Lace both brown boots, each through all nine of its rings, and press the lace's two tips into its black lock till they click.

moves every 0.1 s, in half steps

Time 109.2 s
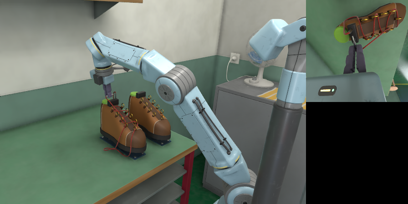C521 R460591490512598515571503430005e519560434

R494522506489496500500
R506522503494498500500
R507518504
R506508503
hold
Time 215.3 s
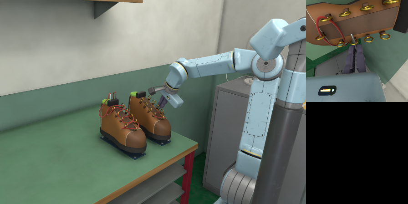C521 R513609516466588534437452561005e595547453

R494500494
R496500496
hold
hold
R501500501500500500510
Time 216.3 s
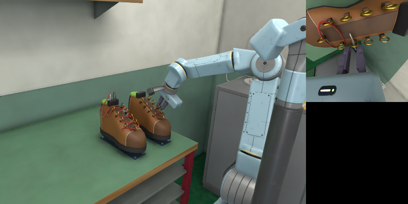C521 R512609515466588534437452561020e595547453

R508474491499500501508
R496474482504504499500
R474488469510508493500
R464512473511508489500
R475532497508506491500
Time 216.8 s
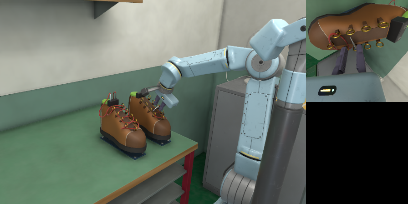C521 R508607510472587541438452561024e587543444

R486530509
R497514503500500500500
R504502499
hold
hold
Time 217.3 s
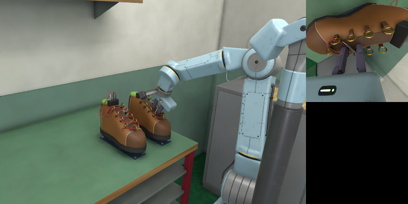C521 R507610511473587541438451561024e585543444

R500500500499500501477
hold
R501500501500500500500
R500500500
hold
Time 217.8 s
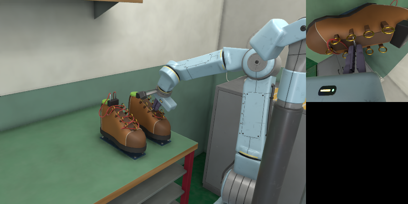C521 R507610511473587541438451562005e585543445

hold
hold
hold
R503496500482486516500e546514536
R506490497465472533500e588534573
R508488500461470540500e601554594
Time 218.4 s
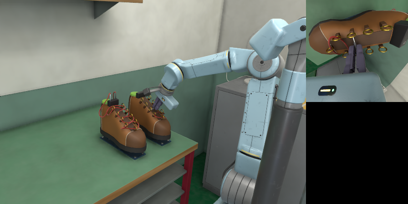C521 R508609511459587526438452562005e594547452

R500492494465472536500e591566598
R499494493468476530500e573568591
R496490490475480526500
R498480490485488516500
R500470494496496501500e507510513
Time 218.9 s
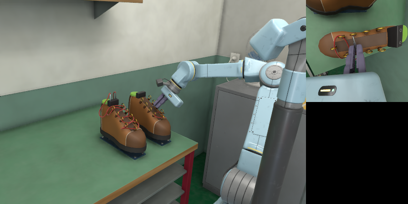C521 R508606509436576495438452562005e611561472

R486464511497502483500e460486503
R471462530497506469500e409472501
R461460534497506463500e391476508
R466460537498506462500e397494525
R469466540498506465500e403512539
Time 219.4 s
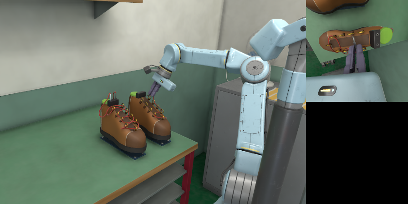C521 R501595515457590493430471565005e591558475

R472472543498506465500e401524543
R482484547498506465500e401528540
R486490551498506465500e396532535
R488500541497506469500e408530525
R489518520498504479500e442520513
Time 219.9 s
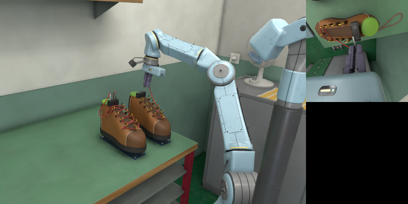C521 R496591527484598492428494569005e565566485

R494524503501502487500e480510506
R496522496e500504503
R496514493
hold
hold
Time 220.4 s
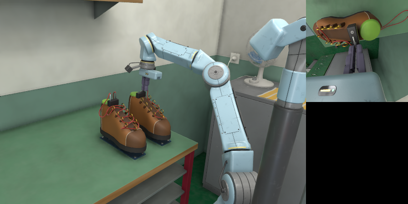C521 R495595527492599492429500570005e563567486

R500500500
hold
hold
R500500500500500500510
R500500500500500500507
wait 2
R500502503501500499500
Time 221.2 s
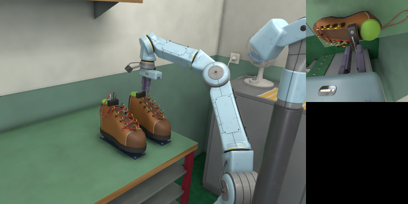C521 R495595527492599492429500570013e563567486

R500502506506500494500
R503502508508500491500
R506502508511500489500
R509502508510500490500
R506502500
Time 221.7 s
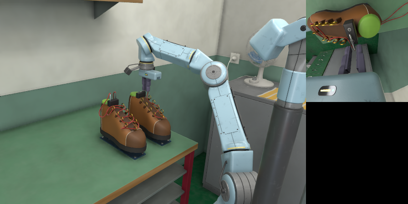C521 R496596529499600499429500570013e560566484

R504502499
hold
hold
R500500500500500500487
hold
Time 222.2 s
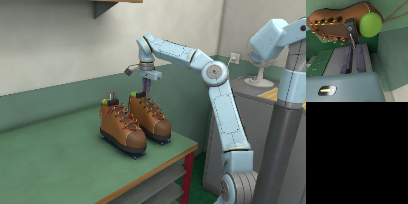C521 R496596529500600500429500570006e561566484

hold
hold
hold
hold
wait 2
R504486504506496497500
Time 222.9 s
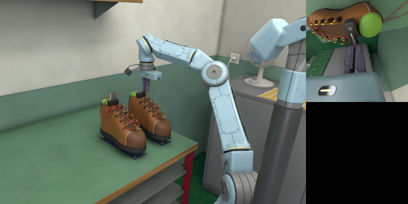C521 R496596529500600500429500570005e561566484

R506470506510488493500
R500456494515464493500
R491452483521436493500
R484454468518418496500
R478458456516408498500
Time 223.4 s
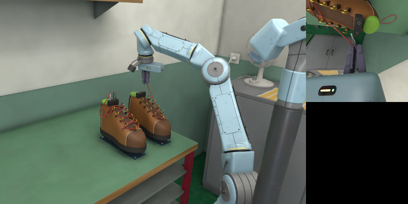C521 R495585526502599515405497532005e560560477

R477458452514402500500
R477458452514402500500
R474462452514402500500
R474466449517400500500
R476486451520402500500
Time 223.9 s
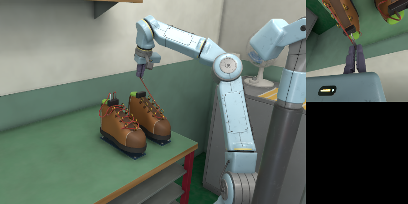C521 R489575513485596522414498449005e567555471

R480508455525406500500
R483526458528406500500
R483536455531408500500
R483540455533406501500e547528541
R483542452535404501500e541538552
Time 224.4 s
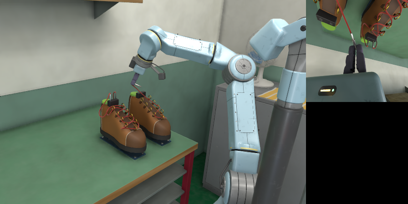C521 R483581499461589524497524403005e580558477

R485542455533406501500e532542553
R488542458531410500500e523546554
R503544477525428503500
R520548497516446504500
R541550524504470504500
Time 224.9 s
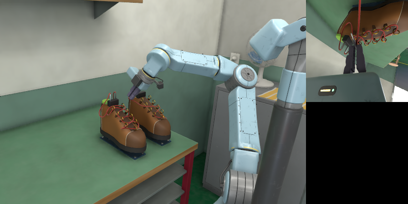C521 R482593492446583512560548436005e589570490

R551552539499488504500
R543540536497496503500e547542526
R523526525e524528518
R509514514
hold
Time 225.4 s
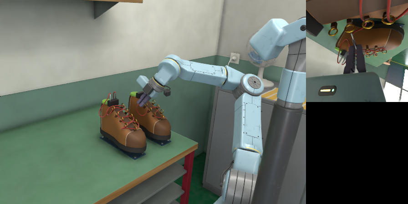C521 R491603499443582507562549439005e599580497

hold
hold
hold
R503500503501502499500
R504502507504504496500
R504506510508506491500
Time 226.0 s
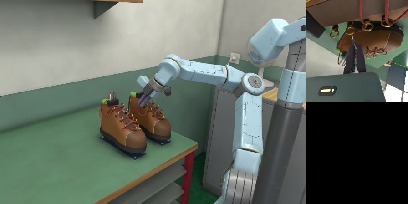C521 R492603500446583510562548439005e599579496

R503510511514512486500
R503510511518516481500
R503508508518514481500
R504508510518512484500
R506506511515510487500
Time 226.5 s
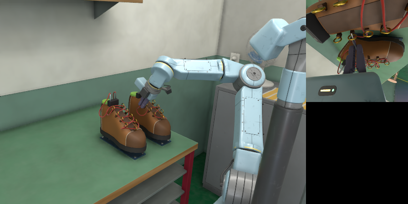C521 R493606503461587530562549439005e594568487

R506502511510508490500
R507502510506504494500
R507502507
R507500507e506506506
R504500507
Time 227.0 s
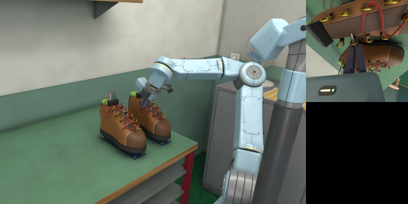C521 R495606505465587534562549439005e593565484

hold
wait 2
R501500501
hold
hold
R500500500500500500510
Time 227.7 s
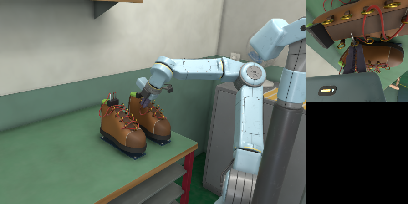C521 R495606506465587534562548439005e593566485

R501500499500500500506
hold
hold
R501498499500500500509
R508486494
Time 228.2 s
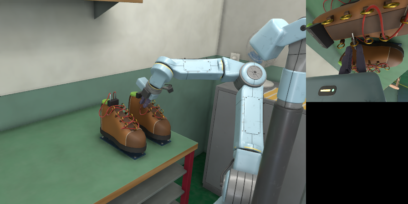C521 R495606506465587534562548439013e594566484

R520478491497500500512
R537488503494496506500
R547508518490492510500
R528528522490492510500e544548535
R496538516493494507500
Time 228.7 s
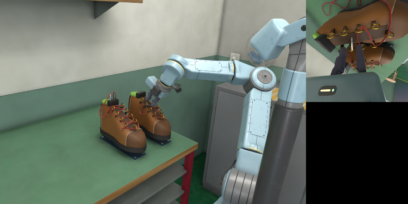C521 R504606508459587527562548438025e604571487

R489528509
R496506504
R489490509501502499500
R483486517
R489490511501502499500
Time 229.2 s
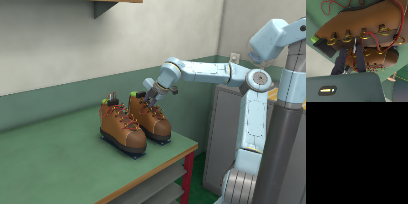C521 R501608510458587526562548438025e602573490

R496496504
hold
R500500500500500500475
hold
hold
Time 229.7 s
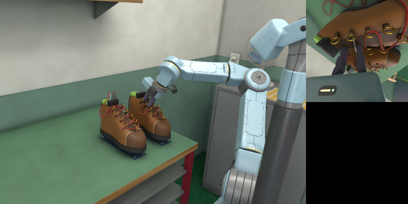C521 R500607511459587527562548438019e601572489

hold
hold
hold
hold
hold
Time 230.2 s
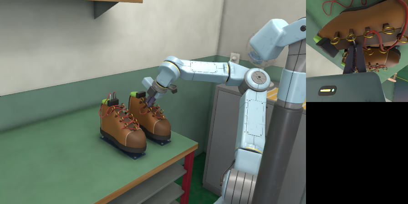C521 R500607511459587527562548438005e601572489

R503496500520514480500e469476486
R507492501538528461500e435438452
R504490499542530460500e424420426
R507490499538528464500e424428420
R507490499534524469500e430446428
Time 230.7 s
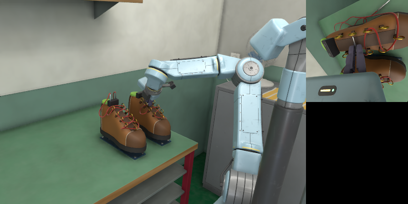C521 R501606511492583555563548438005e586558477

R510488501529522473500
R510480501520514483500
R507470499506506494500
R511464503490528516500
R509462508475560537500
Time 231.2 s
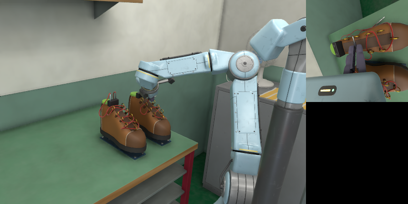C521 R503600511509575565560548436005e578552466

R503468511466578548500e492514528
R494476511467580551500e492522540
R489478511467582551500e493526541
R486482511466578548500
R485484513468578547500
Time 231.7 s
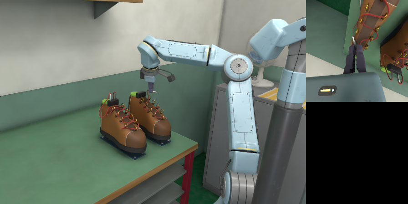C521 R502592514505595532477532408005e577557475

R483484514469580546500e512532545
R486488520473586536500e500530540
R489494526475594520500e480520526
R490498527475596509500e463514514
R492502528476596502500e455512512
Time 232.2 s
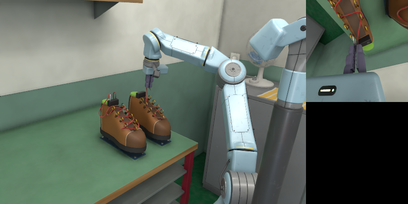C521 R499589520490599508407494463005e573563484

R490504530476596499500
R489502528476596499500
R492502528477594500500
R490504527477590500500
R490516516480570500500
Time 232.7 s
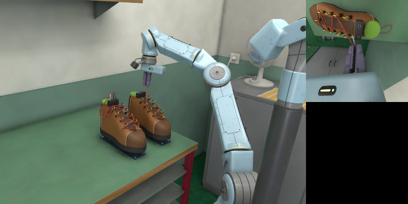C521 R496590527491599493411495545005e562568487

R492526500489546500500
R494526492494524500500
R494522489
R497514494
hold
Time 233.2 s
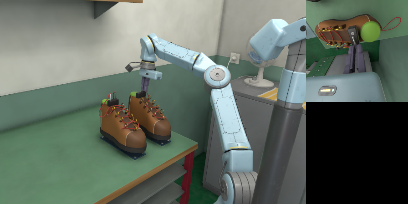C521 R494596527489599488429500570005e564571490

hold
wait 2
R500500500500500500510
R501500499500500500507
hold
R500500500
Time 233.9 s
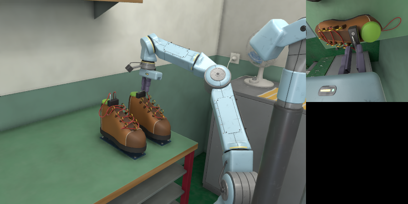C521 R494596526489599488429500570013e565571490

R499500501501500499500
R500500506508500494500
R503500508514500489500
R506500508515502484500
R509502508514502486500
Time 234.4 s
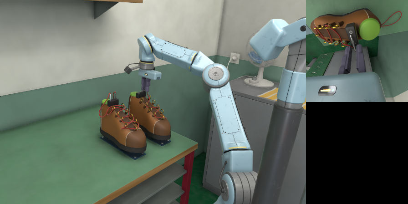C521 R495596528496600496429500570013e562569488

R507502504508500491500
R504500499
hold
hold
R500500500500500500487
